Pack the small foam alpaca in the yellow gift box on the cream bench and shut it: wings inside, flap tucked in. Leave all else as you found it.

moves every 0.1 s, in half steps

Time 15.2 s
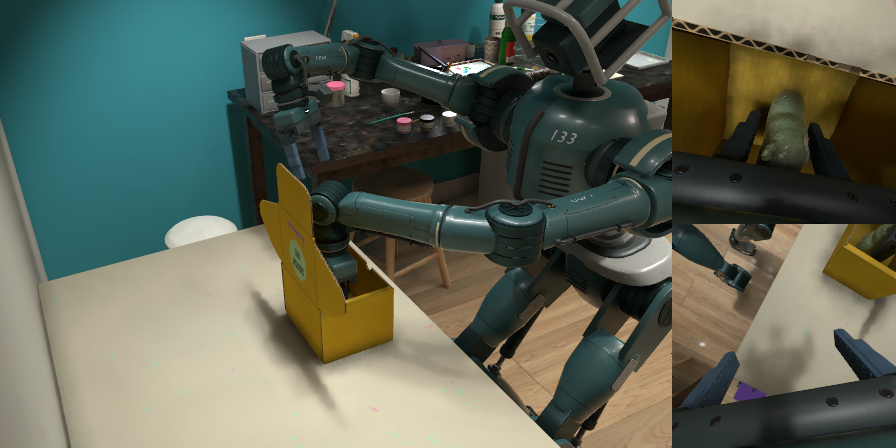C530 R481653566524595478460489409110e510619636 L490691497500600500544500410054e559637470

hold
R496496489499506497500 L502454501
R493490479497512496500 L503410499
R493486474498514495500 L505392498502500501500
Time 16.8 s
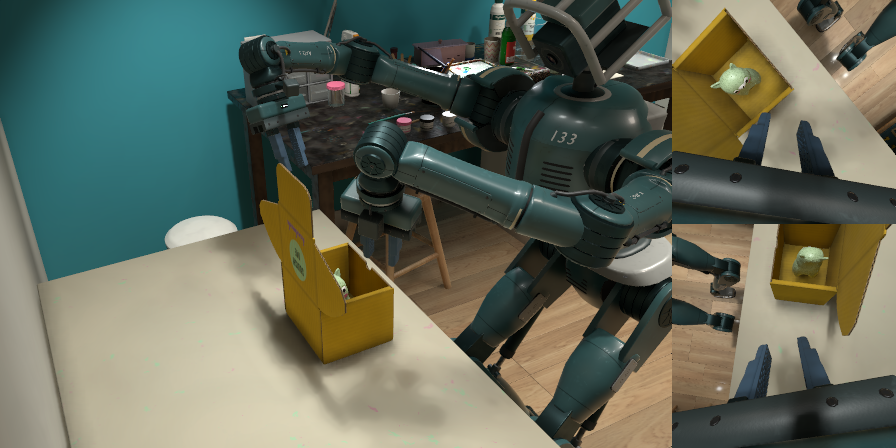C530 R473643545526589464429492430032e506615620 L510649476500596530589513456032e579622446

R490488475498512495500 L504480455515468496500
R492488476498512495500 L502482454515468496500
R492490476497512496500e500488482 L500484455514466494500
R489490477499512497500 L496484458514466494500
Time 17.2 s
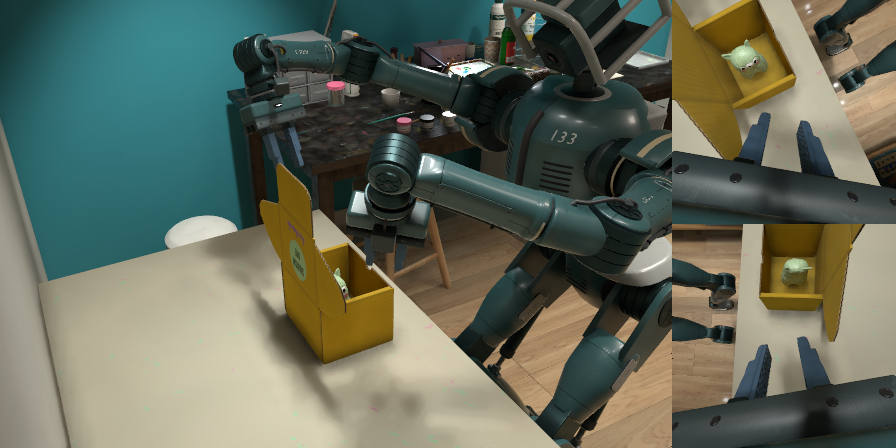C530 R471640540526588460422494437032e506614615 L511645466495592540597513481032e583622442

R487490476499512497500 L493484459513468495500
R486492475497512496500 L488488461513468495500
R486494475498512495500 L484490465513468495500
R482496473498512495500 L477492469514466494500
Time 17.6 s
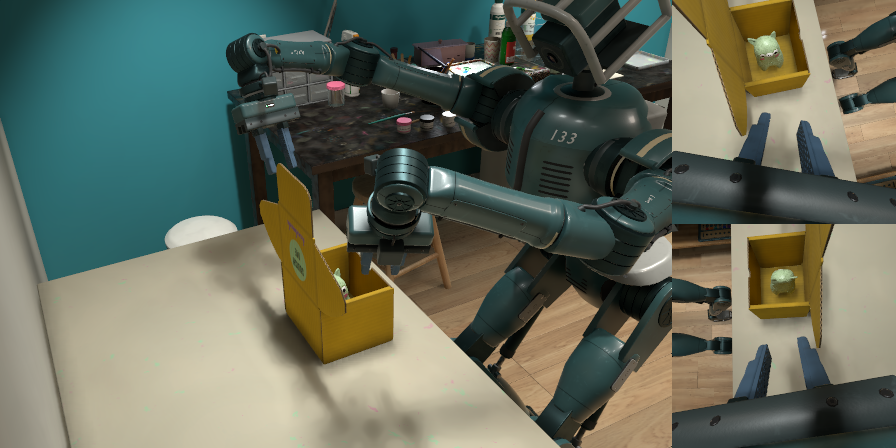C530 R468638535525587457417497444032e506613609 L508642458488587548599510507032e584622442

R480498472497512496500 L471494472514466494500
R477502471497512496500 L464500482513468495500
R472502471499512497500 L457502488513468495500
R471504468499512497500 L453504488513466495500
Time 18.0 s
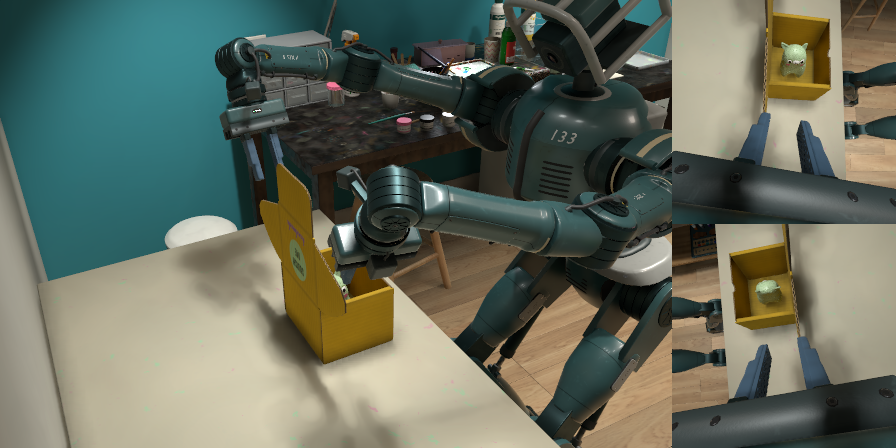C530 R463639528524585454412499452032e506613600 L500642454479582553595503532032e579622445

R472504471497512496500 L455504491513468497500
R482504482499508497500 L471504495507480499500
L490502497503494499500
hold
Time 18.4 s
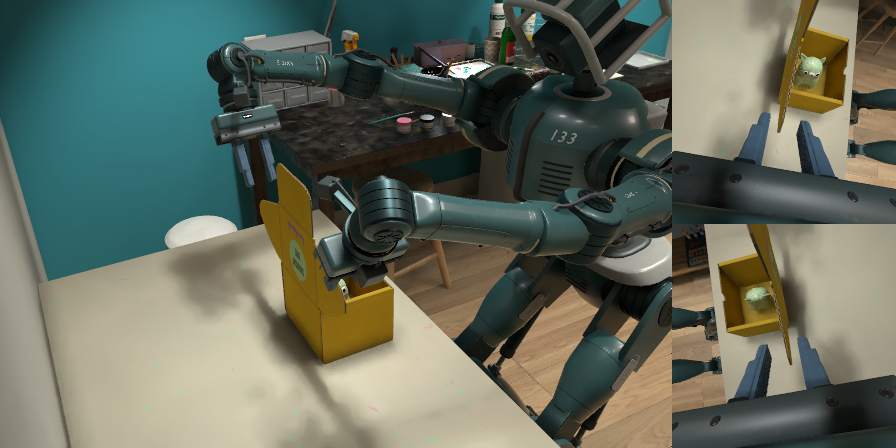C530 R460639525523585452410500456032e506614592 L495643453474580555590500543032e576622449

hold
R504518491 L493516514
R510538480 L486536529
R512550475 L483546534
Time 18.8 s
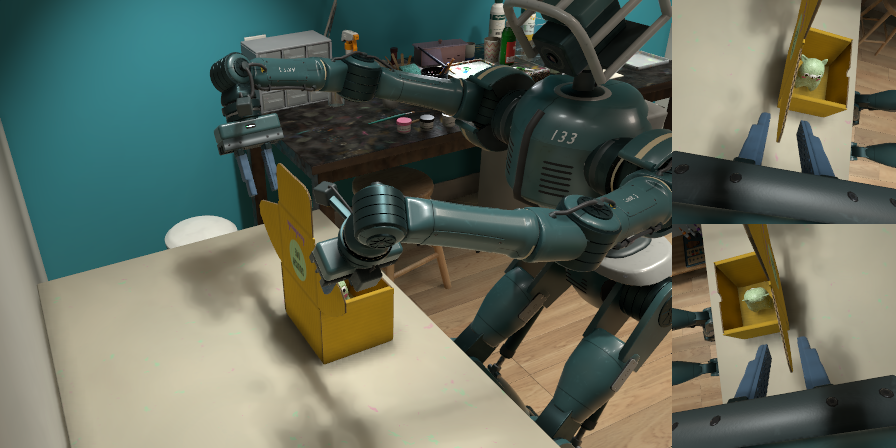C530 R461645522523585452410500456032e505616593 L493648457474580554590500543032e576625448

R513550473500500500488 L486546533500500500488
R511542477 L489540528
R509534482 L490532520
R505518489 L495516511
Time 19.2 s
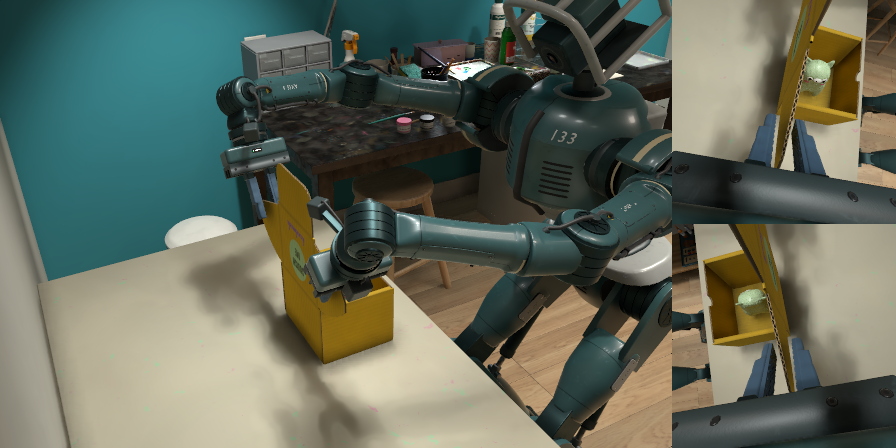C530 R463653518523585452410500456020e504620594 L490656462474580554590500543020e576630447

hold
L500500500
R500500500498500499480 L500500500500500500480
hold
hold
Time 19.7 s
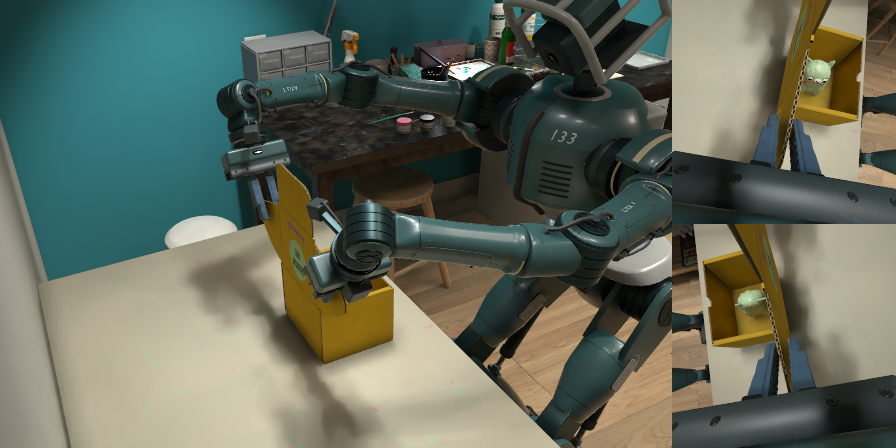C530 R463653518523584452410500457009e504620594 L490656462474580554590500543010e576630447

hold
hold
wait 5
R501498498
hold
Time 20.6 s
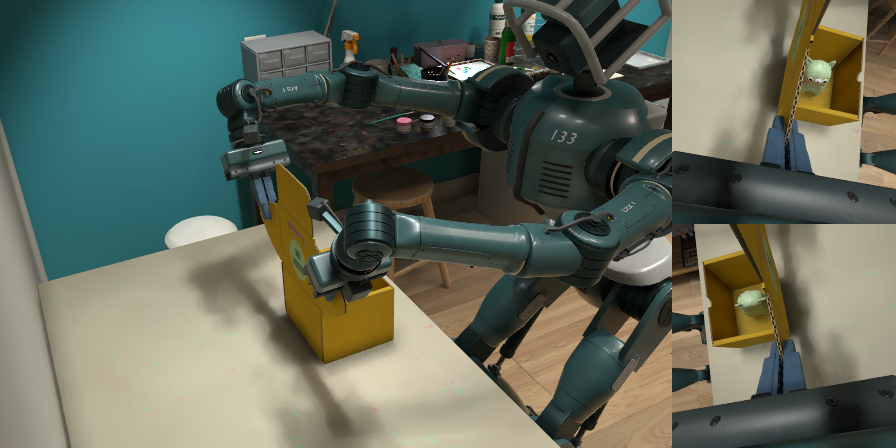C530 R463653518523584452410500457002e504620594 L490656462474580554590500543002e576630447

hold
L500500500500500500500
hold
R500500500499502502500 L502500501500498500500
R505500503499516502500 L506500505500484500500
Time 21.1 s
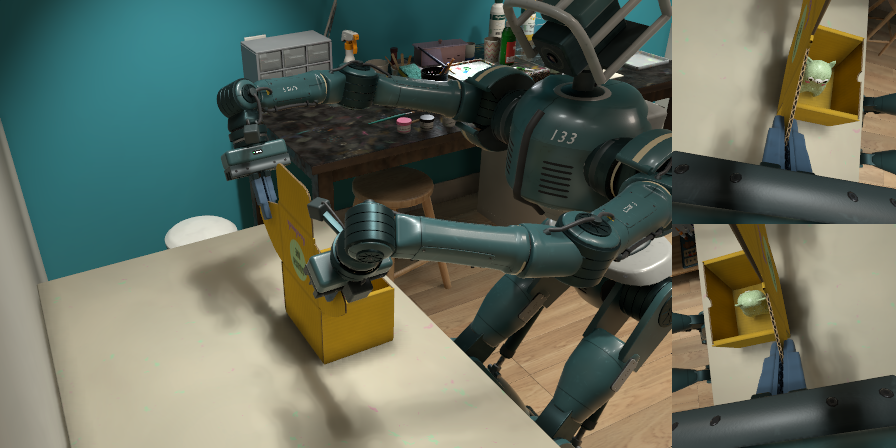C530 R463653518523585452410500457002e504620595 L490656462473580554590500544002e576630446

R511500505500530500500 L513500509500468500500
R515500505500536500500 L516500512500462500500
R516500503500538500500e505480554 L516500512502462501500
R516500503500540500500 L515502514503462499500e545492471
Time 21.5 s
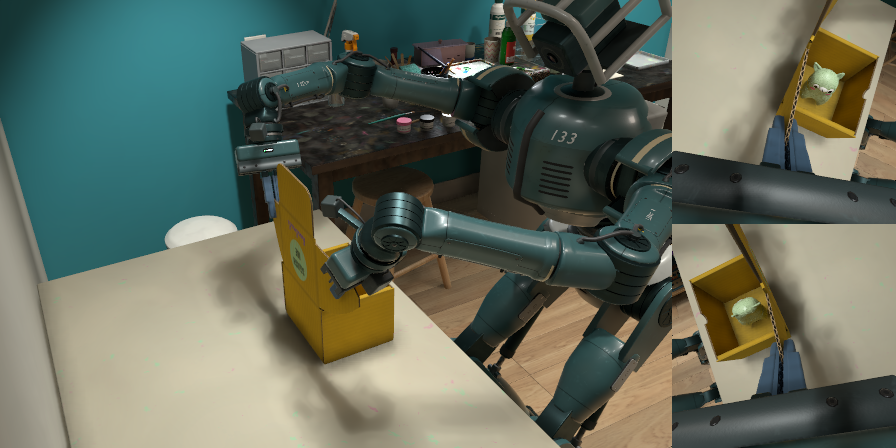C530 R466653518510585448402500481002e504617607 L493656464460580545576501566002e587632437

R515500501500540500500 L513500515503462499500
R513500500500538500500 L512500517500462500500
R513500500499538502500 L510500516500462500500
R516500499500538500500 L510500516500462500500
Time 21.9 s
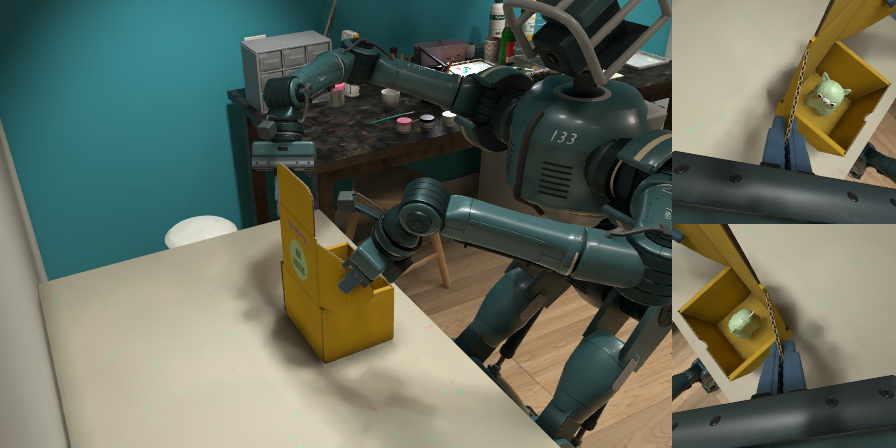C530 R469653519494584447401500510002e506613614 L496656467448579532553500585002e595629433

R515500496500538500500 L509498518501462498500
R513500495500538500500 L507498517501462498500
R513500495502538501500 L505500518500462500500
R512500495501538503500e515460487 L503500517500462500500
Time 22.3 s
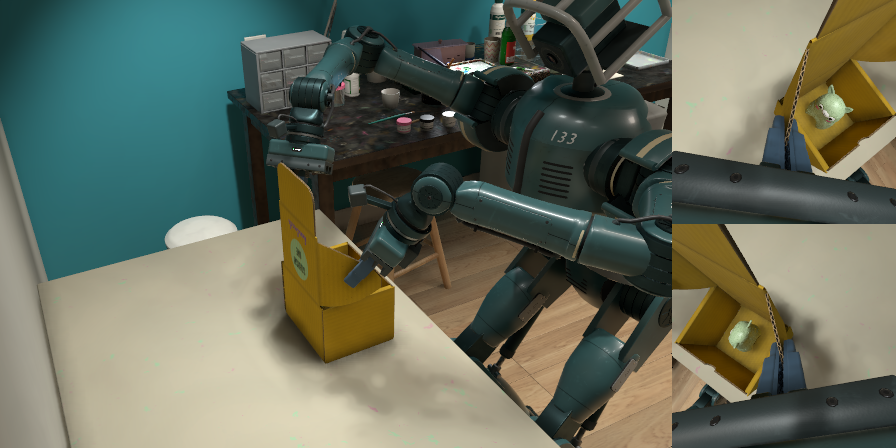C530 R473653518480584450408501538002e509607615 L497656471442580516527500596002e597625433

R512500495502538501500 L502498519500464500500
R511500492502538501500 L502498519500464500500
R511500492502538501500 L500498518500462500500
R512500490502538501500 L498498517500462500500
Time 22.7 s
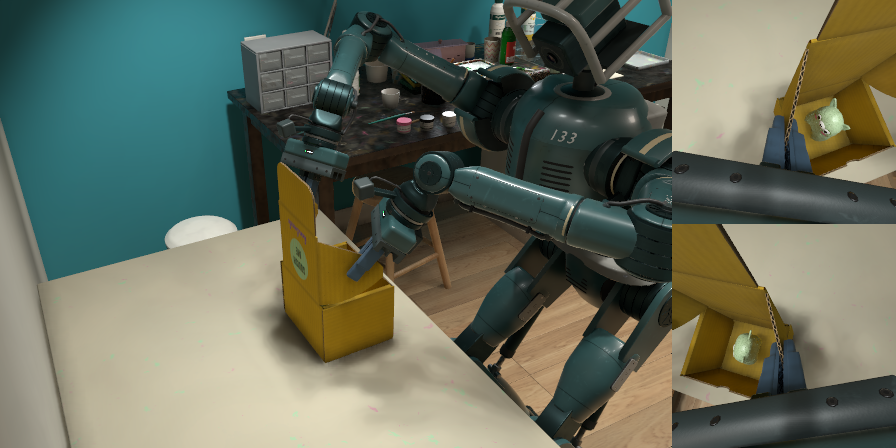C530 R476653516467584458422501563002e512599611 L498656475440580499498500600002e594621435

R510500489502538501500 L497498519500462500500
R510500489500538500500 L496498518500462500500
R508500488499538502500 L496498518500462500500e464476532
R508498488501538503500 L494498517500462500500e463476535
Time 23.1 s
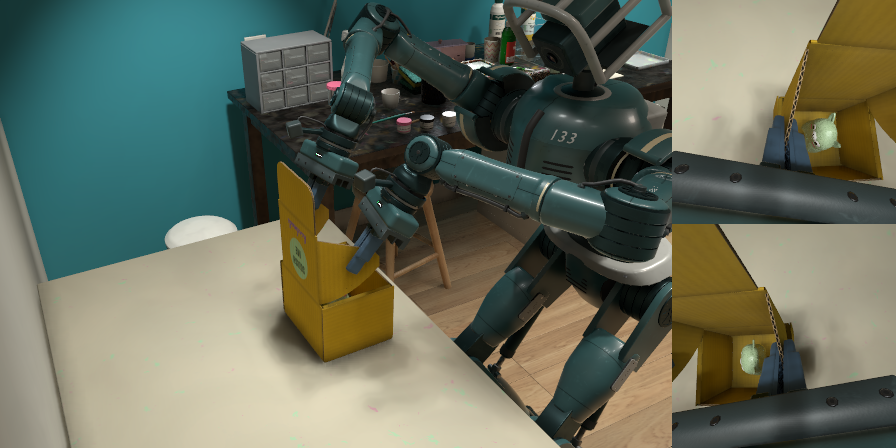C530 R478653514457585469444501583002e515593603 L497656479443580482470500595002e587616441

R506498487502536501500 L492498516500466500500e463484535
R504500493502522501500 L496500509500480500500e478490523
L498500504
hold
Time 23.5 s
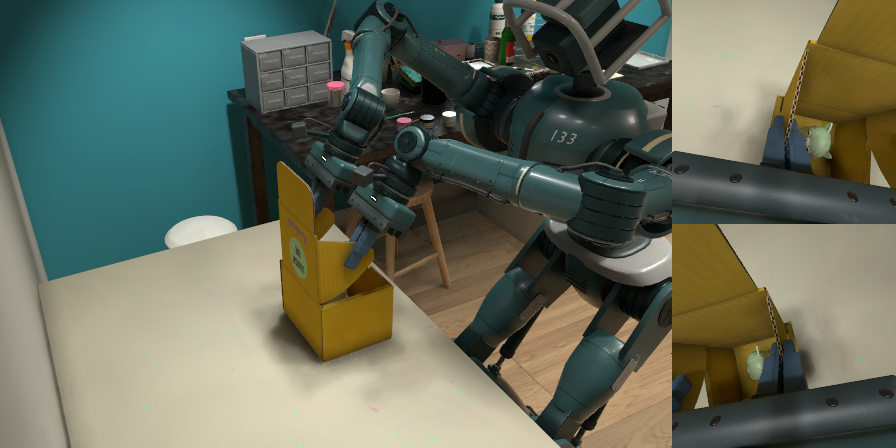C530 R479653512452585478459501591002e518591596 L496656481446580473454499589002e582614446

hold
R508508502496502513500 L505508504494498513500
R517514506489504526500 L508516506488496525500
R520518510488502530500 L512518508486498529500
